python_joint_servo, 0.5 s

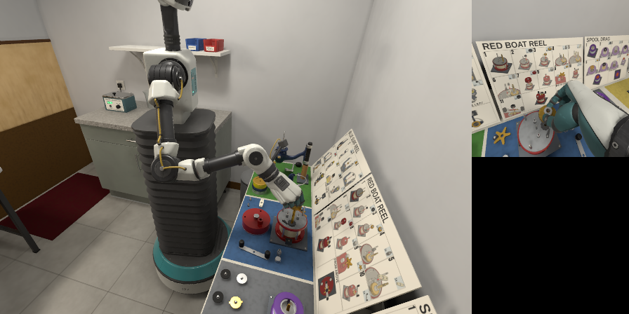R joints 3 36 107 16 -66 73, 506 -414 194, 39 31 -87, 63 -78 0, 5, tips 15 33 124, 15 61 125, 7 45 63, -10 42 56, -22 42 51. Torso joints 425. Base. Camera 334 -1015 712, -6 86 -51, 100 8 2
arm.servo_j([0.057, 0.628, 1.868, 0.276, -1.144, 1.279])
arm.gripper.move(0.005)
arm.move_thumb(0.015, 0.033, 0.124)
arm.move_index(0.015, 0.061, 0.125)
arm.move_middle(0.007, 0.045, 0.063)
arm.move_ring(-0.010, 0.042, 0.056)
arm.move_little(-0.022, 0.042, 0.051)
torso.move(0.425)
base.move(0.000, 0.000, 0.000)

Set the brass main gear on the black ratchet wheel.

arm.servo_j([0.054, 0.602, 1.836, 0.258, -1.111, 1.262])
arm.gripper.move(0.000)
arm.move_thumb(0.016, 0.046, 0.120)
arm.move_index(0.017, 0.047, 0.121)
arm.move_middle(0.006, 0.045, 0.063)
arm.move_ring(-0.011, 0.042, 0.056)
